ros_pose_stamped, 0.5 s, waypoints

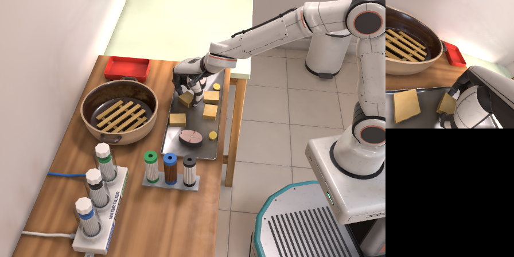R 552 -343 27, -1 -1 -100, 53 -85 1, 28, tips 21 33 176, 22 103 178, 9 62 101, -14 57 90, -30 56 81. Base. Camera 748 704 1048, -14 -65 -74, -98 19 1
pose: {position: {x: 0.5516, y: -0.3433, z: 0.0267}, orientation: {x: 0.961, y: 0.275, z: -0.005, w: 0.006}}
gripper: {position: 0.0280}
thumb: {thumb_x: 0.0213, thumb_y: 0.0329, thumb_z: 0.1762}
index: {index_x: 0.0218, index_y: 0.1026, index_z: 0.1781}
middle: {middle_x: 0.0087, middle_y: 0.0617, middle_z: 0.1014}
ring: {ring_x: -0.0140, ring_y: 0.0571, ring_z: 0.0900}
little: {little_x: -0.0300, little_y: 0.0558, little_z: 0.0812}
base: {forward: 0.0000, left: 0.0000, turn_left: 0.000}

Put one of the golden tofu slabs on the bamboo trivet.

pose: {position: {x: 0.5522, y: -0.3437, z: 0.0482}, orientation: {x: 0.960, y: 0.281, z: -0.002, w: 0.007}}
gripper: {position: 0.0238}
thumb: {thumb_x: 0.0213, thumb_y: 0.0352, thumb_z: 0.1758}
index: {index_x: 0.0218, index_y: 0.0999, index_z: 0.1771}
middle: {middle_x: 0.0087, middle_y: 0.0617, middle_z: 0.0991}
ring: {ring_x: -0.0140, ring_y: 0.0580, ring_z: 0.0875}
little: {little_x: -0.0299, little_y: 0.0565, little_z: 0.0800}
base: {forward: -0.0001, left: -0.0001, turn_left: 0.000}
